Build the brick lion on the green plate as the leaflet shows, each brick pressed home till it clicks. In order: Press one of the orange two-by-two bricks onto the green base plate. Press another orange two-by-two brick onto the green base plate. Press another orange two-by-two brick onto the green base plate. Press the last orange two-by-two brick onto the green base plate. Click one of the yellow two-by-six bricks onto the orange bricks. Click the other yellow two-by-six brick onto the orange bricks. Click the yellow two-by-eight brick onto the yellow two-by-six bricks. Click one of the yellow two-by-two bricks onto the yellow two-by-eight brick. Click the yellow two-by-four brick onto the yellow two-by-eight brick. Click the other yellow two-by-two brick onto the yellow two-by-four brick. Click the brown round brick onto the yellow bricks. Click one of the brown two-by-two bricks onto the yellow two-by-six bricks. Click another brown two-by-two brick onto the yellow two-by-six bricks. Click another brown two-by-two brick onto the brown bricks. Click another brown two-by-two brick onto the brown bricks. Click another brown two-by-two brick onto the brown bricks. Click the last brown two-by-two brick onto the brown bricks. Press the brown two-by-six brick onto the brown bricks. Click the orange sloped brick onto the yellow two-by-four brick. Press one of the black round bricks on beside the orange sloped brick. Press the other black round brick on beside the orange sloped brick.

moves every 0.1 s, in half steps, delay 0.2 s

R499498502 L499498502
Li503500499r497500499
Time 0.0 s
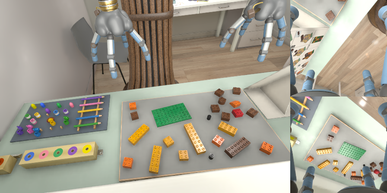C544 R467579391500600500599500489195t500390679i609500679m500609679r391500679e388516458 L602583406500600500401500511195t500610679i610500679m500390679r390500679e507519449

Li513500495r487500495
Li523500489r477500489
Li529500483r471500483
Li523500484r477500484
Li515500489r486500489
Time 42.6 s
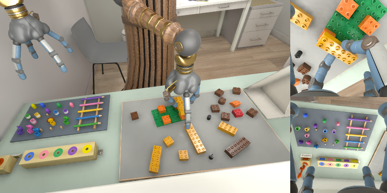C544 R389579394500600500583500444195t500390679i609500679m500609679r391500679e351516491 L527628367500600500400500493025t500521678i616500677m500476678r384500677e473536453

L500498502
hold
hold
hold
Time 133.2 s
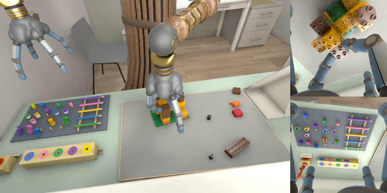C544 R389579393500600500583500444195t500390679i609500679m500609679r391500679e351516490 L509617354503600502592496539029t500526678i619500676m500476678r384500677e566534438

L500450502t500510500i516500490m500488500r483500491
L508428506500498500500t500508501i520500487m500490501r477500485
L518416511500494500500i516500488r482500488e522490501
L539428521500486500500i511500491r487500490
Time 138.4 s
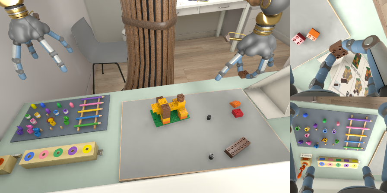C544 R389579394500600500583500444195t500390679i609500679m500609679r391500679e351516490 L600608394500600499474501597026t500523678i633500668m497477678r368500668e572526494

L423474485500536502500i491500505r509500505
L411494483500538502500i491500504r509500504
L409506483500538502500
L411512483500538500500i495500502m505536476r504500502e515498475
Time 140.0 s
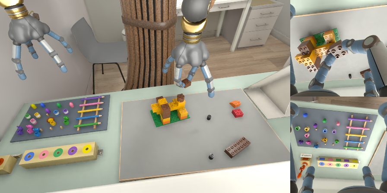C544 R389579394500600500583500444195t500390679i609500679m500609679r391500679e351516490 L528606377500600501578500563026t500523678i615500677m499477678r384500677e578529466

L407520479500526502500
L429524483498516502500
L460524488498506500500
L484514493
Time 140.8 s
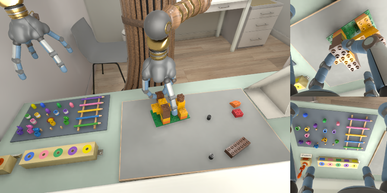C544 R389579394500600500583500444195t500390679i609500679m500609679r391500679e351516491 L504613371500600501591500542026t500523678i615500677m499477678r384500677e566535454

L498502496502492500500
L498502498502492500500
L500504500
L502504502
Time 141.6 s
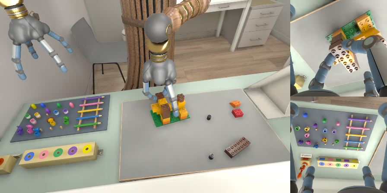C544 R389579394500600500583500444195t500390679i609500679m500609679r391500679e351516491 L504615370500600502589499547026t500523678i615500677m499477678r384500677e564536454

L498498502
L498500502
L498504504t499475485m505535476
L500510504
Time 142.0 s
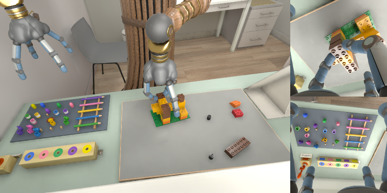C544 R389579394500600500583500444195t500390679i609500679m500609679r391500679e351516490 L505615370500600502588499547026t500523678i615500677m499477678r384500677e564536454

L500516502
L500514502
L500510504
hold
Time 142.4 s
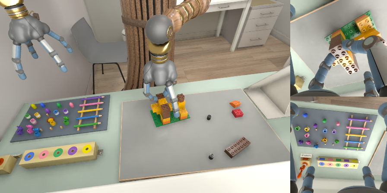C544 R389579394500600500583500444195t500390679i609500679m500609679r391500679e351516490 L505616370500600501588499547026t500522678i615500677m500477677r384500677e564536454

hold
L500506504t499487493m502519490
L500502504t500499500m500501500e504498494
L500502504t500501500m500499500
L500500504t500501500m500499500
Lt500502499m500499499
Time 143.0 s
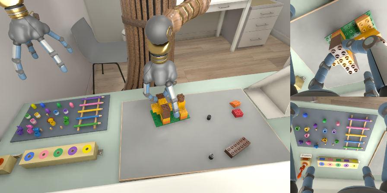C544 R389579394500600500583500444195t500390679i609500679m500609679r391500679e351516490 L505616370500600501588499547027t500523678i615500677m499476678r384500677e564536454

L500494502t500502499m500498499
L500476502t500510500i513500494m500491500r487500494
L502458502t500511501i521500489m500487501r481500489
L514454493500494500500i517500490m500491501r481500489
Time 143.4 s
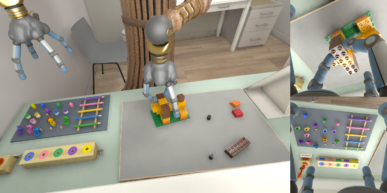C544 R389579394500600500583500444195t500390679i609500679m500609679r391500679e351516491 L505615370500600502589499547033t500526678i616500677m500473677r384500677e565536454

L527462483500488500500i515500489r486500490
L541480470500478500500i511500491r487500490
L549498464500468500500i511500492
L551506464500464500500i507500495r493500494
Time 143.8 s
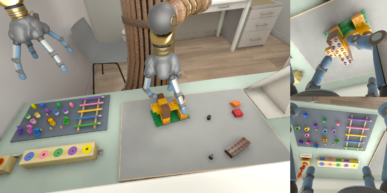C544 R389579394500600500583500444195t500390679i609500679m500609679r391500679e351516491 L508607368500600501586499550053t500536679i634500666m500463678r364500666e565536454

L549508466498464498500e476510497
L549508468498464498500
L549506468498464500500
L549506468498464498500i501500499
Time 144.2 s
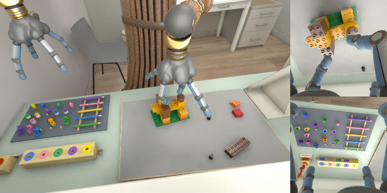C544 R389579394500600500583500444195t500390679i609500679m500609679r391500679e351516491 L519608359499600502571499571054t500537679i646500658m500463678r355500658e560538455

L549506466498464498500
L547506466498464498500
L547506466498464498500e467508475
L547506466498464498500i502500498e477506471
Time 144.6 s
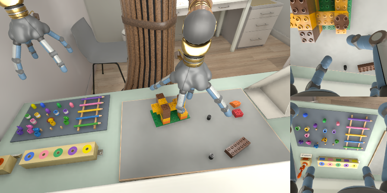C544 R390579394500600500583500444195t500390679i609500679m500609679r391500679e351516491 L530610352499600501549500587054t500537679i645500659m500463678r354500658e552541453

L549508466498464498500
L549508466498464498500
L549506466498466498500
L549504466498466498500
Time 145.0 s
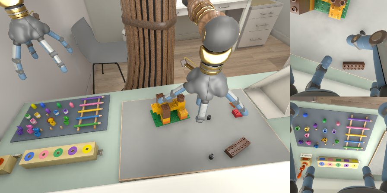C544 R389579394500600500583500444195t500390679i609500679m500609679r391500679e351516491 L540612344499600501523499597054t500537679i644500659m500463678r354500657e547542447

L549504466498464498500
L549506466498464500500
L549506466498464500500
L549504466498464498500
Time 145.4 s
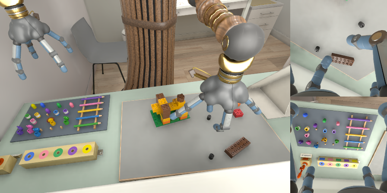C544 R390579394500600500583500444195t500390679i609500679m500609679r391500679e351516491 L551614336500600501495499600054t500537679i644500659m500463678r354500657e553539440

L547506468498466498500
L551506466498466500500
L551510464498466500500e518478457
L545526470498476500500
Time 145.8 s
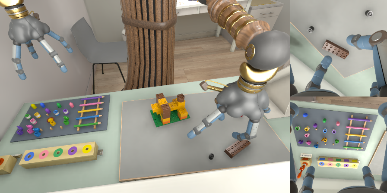C544 R389579394500600500583500444195t500390679i609500679m500609679r391500679e351516491 L562616328500600501468499595054t500537679i644500659m500463678r354500657e559535431

L533544479498486500500
L520548489498494498500
L506544498
L500526504
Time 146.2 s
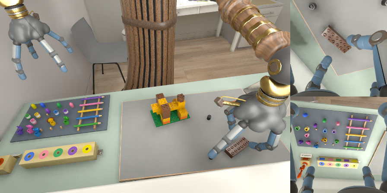C544 R390579394500600500583500444195t500390679i609500679m500609679r391500679e351516491 L572622321499600501451499587054t500537679i644500659m500463678r354500657e563530422

hold
hold
hold
L498514502t500497500i502500498m500502500
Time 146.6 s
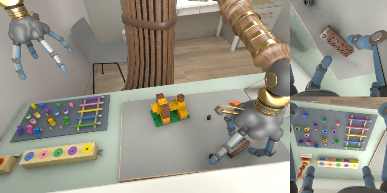C544 R389579394500600500583500444195t500390679i609500679m500609679r391500679e351516491 L573629320500600500450500587054t500537679i644500659m500463678r354500657e563530420

L496530502t500495500m500504500
L496530502
L498524502t500495500m500504500
L500514504t500495500m500504500
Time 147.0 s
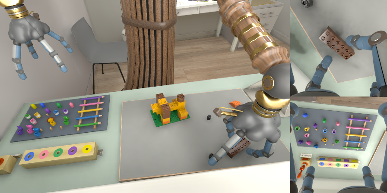C544 R390579394500600500583500444195t500390679i609500679m500609679r391500679e351516491 L572632320500600500450500587050t500534679i643500660m500465678r354500657e562529419

Lt500495500m500504500
L498498502t500495500m500504500
L498500502t500495500m500504500
Lt500495500m500504500
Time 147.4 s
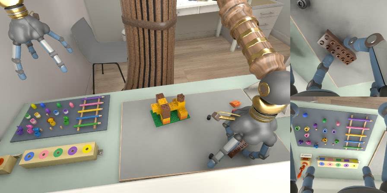C544 R389579394500600500583500444195t500390679i609500679m500609679r391500679e351516491 L572636320500600500450500587038t500527679i643500660m500470679r354500657e562529418

L500492504t500495500m500504500
L500474504t500495500m500505500
L500454504t500496498m500506497e498506512
L498432502500506500500t500487492i499500500m500521489r506500505
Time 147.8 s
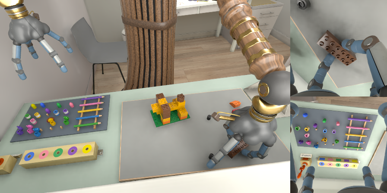C544 R389579393500600500583500444195t500390679i609500679m500609679r391500679e351516491 L572635320500600500450500587029t500522679i643500660m500473679r354500657e562529419

L496420504500516500500t500478485i496500503m500533478r507500506
L484430513500526500500t500475483i493500506m500536475r508500506
L473452521500532500500i494500505r508500506
L461472525500536500500t500476485i495500503m501536476r508500506
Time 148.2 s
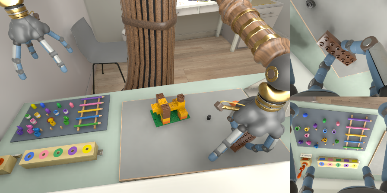C544 R389579394500600500583500444195t500390679i609500679m500609679r391500679e351516491 L572623320500600500455500589025t500520678i639500664m499475678r358500661e563531423

L457484528502536500500i495500503r508500505e487512521
L457488532502536500500i497500502r508500505e483512521
L455490532502536502500r508500505e485512523
L457490532500536500500r508500505
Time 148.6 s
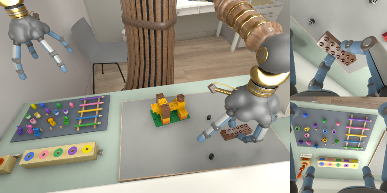C544 R390579394500600500583500444195t500390679i609500679m500609679r391500679e351516491 L564616325500600499479501598025t500519677i628500672m500475678r367500668e562533429

L455492530500536500500r509500505
L457490530502536500500r509500504
L455490532502536500500
L455490532500534500500m500536476r505500502
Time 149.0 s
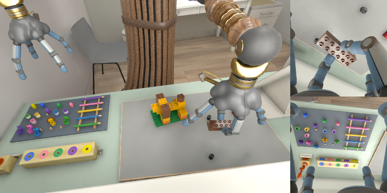C544 R389579394500600500583500444195t500390679i609500679m500609679r391500679e351516491 L555614331500600499507501600025t500520677i627500673m500475678r377500673e558537436

L457490532500534502500
L457490532502536502500e491506516
L457490532502536500500
L455490530500536500500
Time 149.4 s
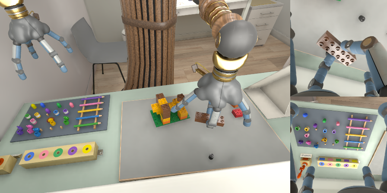C544 R389579394500600500583500444195t500390679i609500679m500609679r391500679e351516491 L544612338500600499537501593025t500520677i627500673m499475678r384500676e555539443

L457490532500534500500
L457490532502534500500
L457490530502536500500
L457490530502536502500
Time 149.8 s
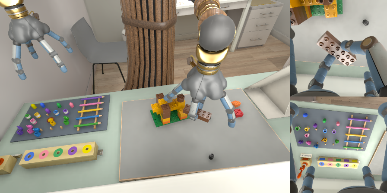C544 R389579394500600500583500444195t500390679i609500679m500609679r391500679e351516491 L536610343500600499558501581025t500520677i627500673m499475678r384500677e556539447

L457490532500536502500
L455490532500536500500
L457488530500534500500
L455490530502534502500
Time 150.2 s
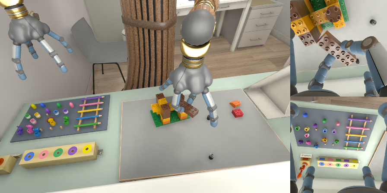C544 R390579394500600500583500444195t500390679i609500679m500609679r391500679e351516490 L525608350500600500580500560025t500520677i627500673m499475678r384500677e562537449

L455490532502536502500
L449490536500534500500
L445492538500528500500
L455504532500518502500
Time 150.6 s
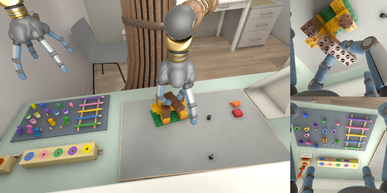C544 R389579394500600500583500444195t500390679i609500679m500609679r391500679e351516490 L515606357500600500593500536025t500520677i627500673m499475678r384500677e566535448

L473516519
L488514510
hold
hold
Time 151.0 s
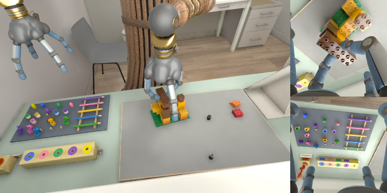C544 R389579394500600500583500444195t500390679i609500679m500609679r391500679e351516490 L507608362500600500597500525025t500520677i627500673m499475678r384500677e566535449

hold
L504500504
L506504506500502500500
L504506506
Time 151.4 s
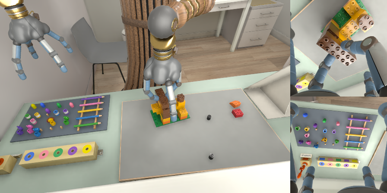C544 R389579394500600500583500444195t500390679i609500679m500609679r391500679e351516490 L507609362499600500597501526025t500520677i627500673m499475678r384500677e566535449

L502504502
L500502498
L496500496
L498498502
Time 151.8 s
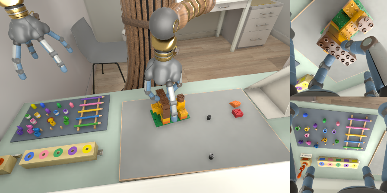C544 R390579394500600500583500444195t500390679i609500679m500609679r391500679e351516491 L508610363499600500597501525025t500520677i627500672m499475678r384500677e567535449

L502498506t500477486m501537475
L502502504
L500504502
L500508502
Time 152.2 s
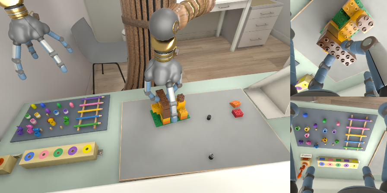C544 R389579394500600500583500444195t500390679i609500679m500609679r391500679e351516490 L508610362499600500597501525025t500520678i627500672m500475678r384500677e566535449

L500512502
L500512502
hold
hold
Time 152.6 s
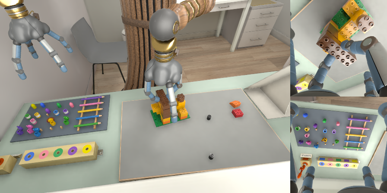C544 R389579394500600500583500444195t500390679i609500679m500609679r391500679e351516490 L508611362499600500597501525024t500520678i627500672m500476677r384500677e566535449

L500506502t500488494i501500499m500519490
L500502502t500499500i501500500m500501500
L500502502t500501500m500499500
L500500502t500501500i502500499m500499500
Lt500502499m500499499
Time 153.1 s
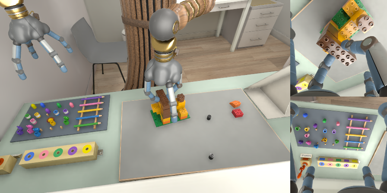C544 R389579394500600500583500444195t500390679i609500679m500609679r391500679e351516490 L508610362499600500597500525027t500521678i626500673m500475678r384500677e566535449

L498496502t500503499m500498499r498500499
L496486504t500510500i508500494m500493500r487500493
L496476504500498500500i513500490m500492501r483500491
L498482504i513500490m500495501r478500487
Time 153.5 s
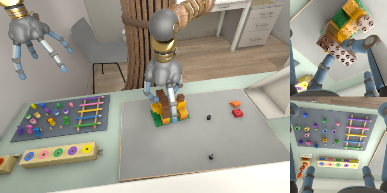C544 R389579394500600500583500444195t500390679i609500679m500609679r391500679e351516490 L507610362499600500597501525035t500526678i628500672m500471677r382500675e566535449

Li512500491m500499501r483500489
Li507500494r488500491
Li505500496r492500494
Lt500498500i503500497m500502500r495500496
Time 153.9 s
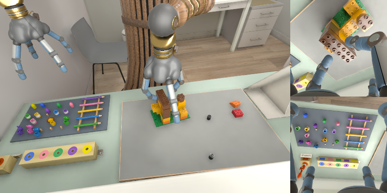C544 R389579394500600500583500444195t500390679i609500679m500609679r391500679e351516490 L507607362499600500597501526046t500532678i642500661m500466678r360500663e566535449

Lt500496500m500505500
Lr499500499
Lt500496500m500505500
Lt500496500m500505500
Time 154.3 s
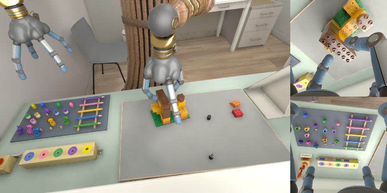C544 R389579394500600500583500444195t500390679i609500679m500609679r391500679e351516490 L507607362499600500597500526041t500530678i643500660m500469679r354500658e566535449

Lt500496500m500505500
Lt500496500m500505500
Lt500496500m500505500
Lt500496501m500505500
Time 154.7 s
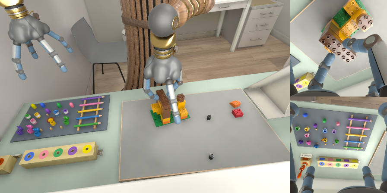C544 R389579394500600500583500444195t500390679i609500679m500609679r391500679e351516490 L507608362499600500597500526029t500525678i641500662m500476679r356500660e566535449

Lt500496501m500505500
Lt500496500m500506500
Lt500499499m500502499
Lt500494497i503500497m500509495r499500499
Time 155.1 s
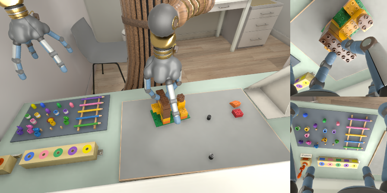C544 R389579394500600500583500444195t500390679i609500679m500609679r391500679e351516490 L507607362499600500597501526021t500520679i641500662m500480680r357500660e566535449

Lt500495497i502500498m500508495r501500500
Lt500494498i501500499m500509496r501500501
L500506502
L500512502t500495498i501500499m500509496r499500499
L500522504m500510495e500500494
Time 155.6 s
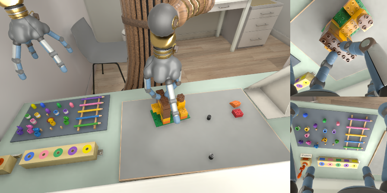C544 R389579394500600500583500444195t500390679i609500679m500609679r391500679e351516490 L507607362499600500597501526014t500516677i639500663m500483678r360500663e566535449

L500532504t500494497i501500499m500511494r501500501
L502538502m500512494r503500502
L500540502t500493497i502500498m500514493r504500503
L500540502
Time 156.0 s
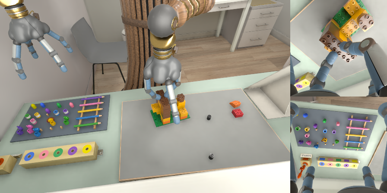C544 R389579394500600500583500444195t500390679i609500679m500609679r391500679e351516490 L507608362499600500597501526014t500516677i637500665m500482678r359500662e566535448

Lt500492496i502500498m500516492r504500503
L502540502502500500500t500491496i503500498m500517492r504500503
Lt500490495m500518491r504500503
L502538504i505500496
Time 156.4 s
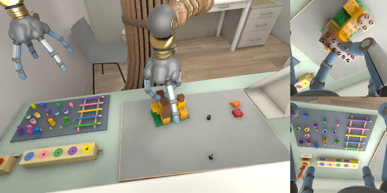C544 R389579394500600500583500444195t500390679i609500679m500609679r391500679e351516490 L507608362500600500597500526014t500516677i634500667m500482677r363500665e566535448

L502522504t500497498i504500496m500510495r498500499
L502506504t500510501i505500496m500494500r492500493
L502502504t500516501i510500492m500482501r489500491
L502498504t500520502m500479502r495500495
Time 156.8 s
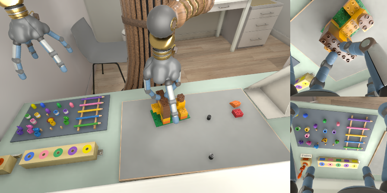C544 R389579394500600500583500444195t500390679i609500679m500609679r391500679e351516490 L507608362500600500597500525014t500516676i635500667m500483677r365500667e566536448

Lt500516502i507500493m500481502
L500492504t500507501m500492501
L502478504i504500496m500498501
L508466504m500501500
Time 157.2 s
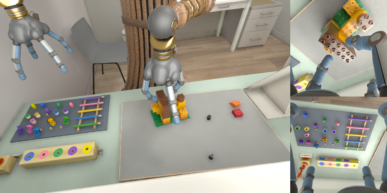C544 R390579393500600500583500444195t500390679i609500679m500609679r391500679e351516490 L507608362500600501597500526051t500535678i643500660m500465678r362500664e566535448

L530468505t500499500i505500496r494500495
L556478508i505500496m500501500
L581498513500498500500
L593516515500496500500i501500499r495500496
